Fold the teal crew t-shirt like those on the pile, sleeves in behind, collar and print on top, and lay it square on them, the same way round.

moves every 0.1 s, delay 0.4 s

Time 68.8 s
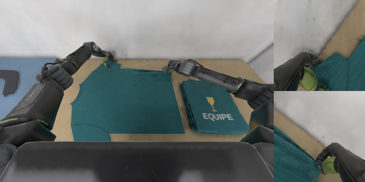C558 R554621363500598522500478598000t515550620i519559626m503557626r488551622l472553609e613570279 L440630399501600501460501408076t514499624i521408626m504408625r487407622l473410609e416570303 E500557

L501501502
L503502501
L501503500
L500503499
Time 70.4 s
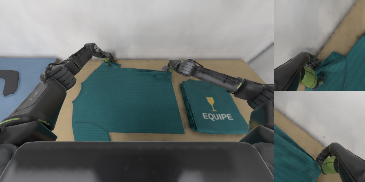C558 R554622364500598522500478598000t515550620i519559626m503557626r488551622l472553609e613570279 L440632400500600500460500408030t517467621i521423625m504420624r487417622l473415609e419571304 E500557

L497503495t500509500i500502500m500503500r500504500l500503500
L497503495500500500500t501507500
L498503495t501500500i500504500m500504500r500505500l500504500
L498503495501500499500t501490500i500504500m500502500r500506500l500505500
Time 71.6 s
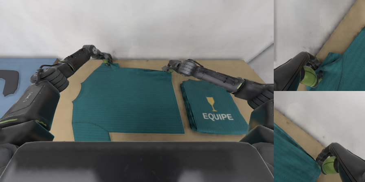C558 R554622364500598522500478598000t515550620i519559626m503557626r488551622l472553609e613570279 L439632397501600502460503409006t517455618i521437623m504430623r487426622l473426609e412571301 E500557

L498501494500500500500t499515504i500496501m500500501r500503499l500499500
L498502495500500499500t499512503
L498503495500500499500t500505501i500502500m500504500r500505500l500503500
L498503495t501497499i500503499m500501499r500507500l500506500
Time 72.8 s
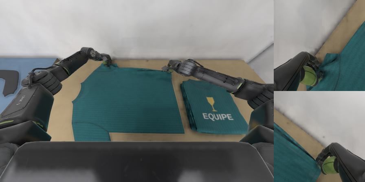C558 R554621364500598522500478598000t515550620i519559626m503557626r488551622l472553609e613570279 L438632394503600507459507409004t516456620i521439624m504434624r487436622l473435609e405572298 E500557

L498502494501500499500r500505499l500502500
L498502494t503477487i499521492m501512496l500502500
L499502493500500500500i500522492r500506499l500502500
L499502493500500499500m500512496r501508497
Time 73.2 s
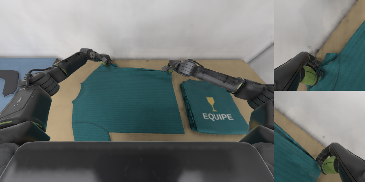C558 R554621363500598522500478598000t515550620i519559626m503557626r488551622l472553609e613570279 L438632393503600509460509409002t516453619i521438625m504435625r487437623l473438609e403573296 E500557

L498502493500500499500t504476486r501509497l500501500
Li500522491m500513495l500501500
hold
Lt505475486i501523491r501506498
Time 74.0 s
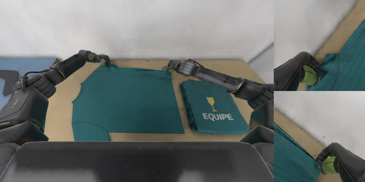C558 R554621363500598522500478598000t515550620i519559626m503557626r488551622l472553609e613570279 L437632392505599512459513410001t514453620i518438625m504436625r487441622l473441609e400573294 E500557

L500501495r501505498
hold
L500501496i498524490m500514494
L500500496
hold
Li490519492m500516494l500501500
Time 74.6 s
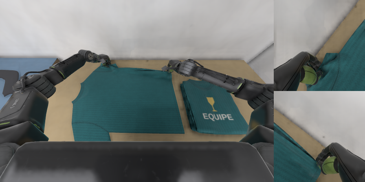C558 R554621363500598522500478598000t515550620i519559626m503557626r488551622l472553609e613570278 L437632392505599512460513409001t516453620i522438626m504436626r487443621l473443609e400573294 E500557

Lt505474485
Li492519492
Li499521491
hold
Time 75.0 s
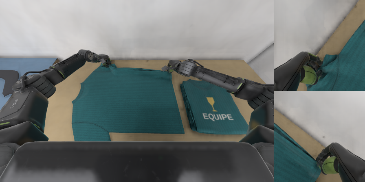C558 R554621363500598522500478598000t515550620i519559626m503557626r488551622l472553609e613570278 L437631392505599511459513409000t514453620i530443625m504435626r488443621l473443609e400573294 E500557

hold
Li500522490
hold
Lt511474485
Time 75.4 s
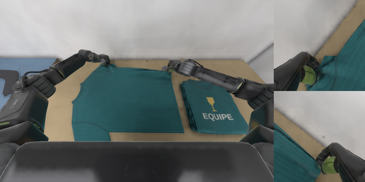C558 R554621363500598522500478598000t515550620i519559626m503557626r488551622l472553609e613570279 L437631392505599511459513409000t508452620i520441625m503435627r488446620l473444609e400573294 E500557

hold
Li504522491m502517493
hold
hold
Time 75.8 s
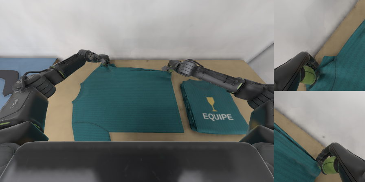C558 R554621363500598522500478598000t515550620i519559626m503557626r488551622l472553609e613570279 L437631392505599511460513409000t506452619i516441625m503435627r488446620l473444609e400573294 E500557

Ll499501500
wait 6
L499500497
L499499497
L500498497
L500497497
L500496497
L500495497
L500494497
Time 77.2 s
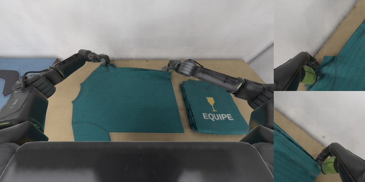C558 R554621363500598522500478598000t515550620i519559626m503557626r488551622l472553609e613570279 L437631392505599511460512409000t507452620i518441625m503435627r488446620l472445609e400573294 E500557

L499494497
L499494496500499500500
L500493496501499500500
L499492496501498500500
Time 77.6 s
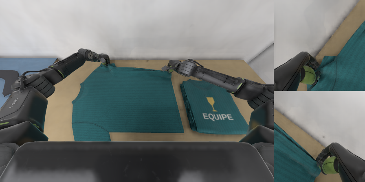C558 R554621363500598522500478598000t515550620i519559626m503557626r488551622l472553609e613570279 L437630392505599511460512409000t507452620i518441625m503435627r488446620l472445609e399572294 E500557

R500498498 L499491495501498499500
L499490495501498499500
L500489494502497500500r500501500
L500488493502497500500
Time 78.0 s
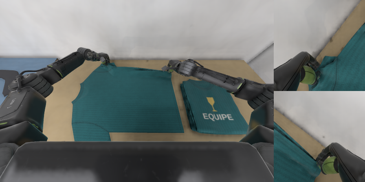C558 R554621363500598522500478598000t515550620i519559626m503557626r488551622l472553609e613570278 L437628391505599512460513409000t507452620i518441625m503435627r488446620l472445609e398571293 E500557

L500487493501498499500
L500486492501498499500r500501500
L500486491502497499500m501519492r500501500
L501485489502497499500e491493494
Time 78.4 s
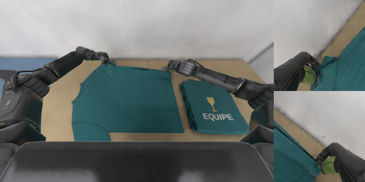C558 R554621363500598522500478598000t515550620i519559626m503557626r488551622l472553609e613570278 L437625390505599514464515408000t507452619i518441625m503434627r488447620l472445609e396570291 E500557

L502484487502497499500i502523490r500501500l500501500
R501497497501500500500 L503482485502497499500m502522491r500501500
L503481482503497499500t512476486
R501498496502500500500 L504479480503497499500i500525489m502526489r500501500
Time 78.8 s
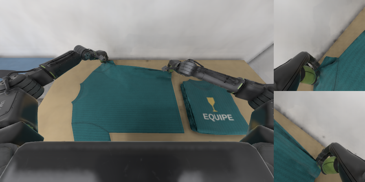C558 R554621363500598522500478598000t515550620i519559626m503557626r488551622l472553609e613570278 L437621389506598517467518407000t507451619i518441625m503432628r488448620l472445609e393569289 E500557

R501497495 L505476478503498499500r500501500l500501500
R502497494502500500500 L505475477504498499500t511485491
R502497495502500500500 L503479479504497499500r500501500
R502499497 L501487483503496500500t508492496i498514493m501517492r500501500
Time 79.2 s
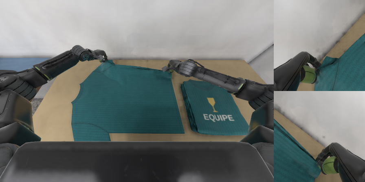C559 R554621362500598522500478598000t515550620i519559626m503557626r488551622l472553609e614569276 L436618385506598520472521406000t507445617i520439626m503426631r488449620l472445609e389567284 E500557

R500501500501499500500 L500493488502496500500i499508496r500501500
R499501500502500500500 L501495487503496499500t504520512i500492505m500510498r500502502l500505500
R499499497502500500500 L500494484503496499500i500493505r500499502l500504500
R500497495502500500500 L500493483503496499500t502520510m501511498r500498501l501500500
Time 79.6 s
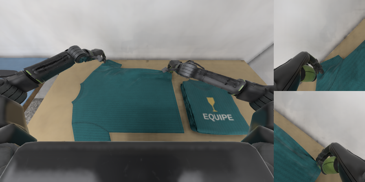C558 R554620362500597525500475597000t515550620i519559626m503557626r488551622l472553609e614570277 L437610379506597525476526406000t511435612i521456620m504437627r488450620l472446609e383566281 E500557

R501498495 L501493482504496500500t504508504i499501500m502510495
R500499496501500500500 L501494483503496500500t503511505i499499500m501508496
L500496490t503510504i500498501e497498496
R500499499 Li501498501e499497500
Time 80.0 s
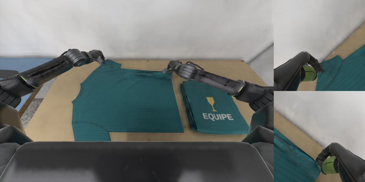C558 R554621362500596527500473596000t515550620i519559626m503557626r488551622l472553609e614571277 L437608373505596529482530406000t512440617i521451624m503439629r488451622l472450609e380567277 E500557

L500499500500500500500t503509504
Lt502509503i501498501
hold
Li501498501
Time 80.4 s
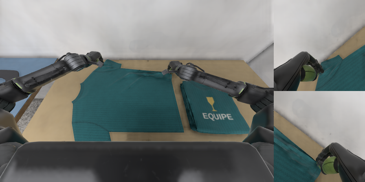C558 R554621361500596529500471596000t515550620i519559626m503557626r488551622l472553609e615571276 L437606367504594533487534407000t511443619i521452624m503440629r488449622l473447609e377567273 E500557

L500500502t501509503i501497501l500499500
L501502509498502501500t501512504i502495502m501505497r500497500l499497500
L502503514497503501500t501519504i502489503m501500497r499492500l500494500
L502503515497503501500t500519503i502488503m501497498r500491500l500492500
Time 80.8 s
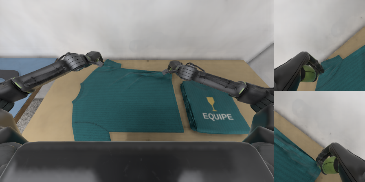C558 R554620361500596529500471596000t515550620i519559626m503557626r488551622l472553609e615571276 L437605367504594533487534407000t512445618i522452625m503441628r488449622l473447609e377567273 E500557

L501503514497503501500t500515502i500492501m500493500r500491500l500493500
L502503514497503500500t501508501i500491501m500495500l500493500
L502503514497503500500t501506501i499495499m500495500r500494500l500493500
L501504513496502501500t501504501i499492499
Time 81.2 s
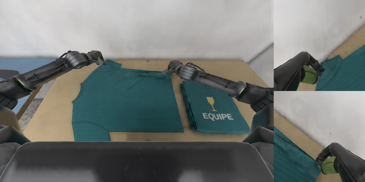C558 R554620361500596529500471596000t515550620i519559626m503557626r488551622l472553609e615571276 L437607371504595531485531406000t512455621i524446627m504444626r488446621l473444609e379567276 E500557

L501503513496502501500t501505501i499491499m500495500r500495500l500494500
L501504512497503501500i499492499
L501504511497503501500t501505500i499493499m500494500r500495500l500495500
L501504511497503501500i499496499m500496500
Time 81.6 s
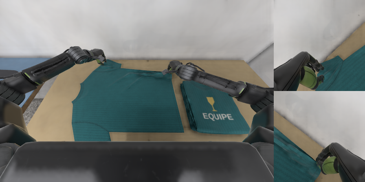C558 R554620361500596529500471596000t515550620i519559626m503557626r488551622l472553609e615571276 L438609377505597526480526406016t513470623i523440628m504437625r488437621l473435609e383566281 E500557

R500499499 L501504511497503501500t501505500i499495499m500495500r500495500l500495500
L501504510497503501500
L501504509497502501500t501506501i500495500m500495500r500495500l500495500
L501504509497502501500r500496500
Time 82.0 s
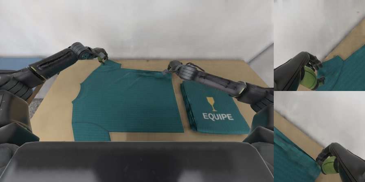C558 R554620361500596529500471596000t515550620i519559626m503557626r488551622l472553609e615571276 L438611383504598520476520405028t514475624i522431626m504431625r488431621l473429609e387566286 E500557

L501504509497503501500t500506500i500495500m500495500r500494500l500495500
L501504508497503501500r500496500
L500505507497503501500t500505500i500495500m500495500r500495500l500495500
L501505506498502501500
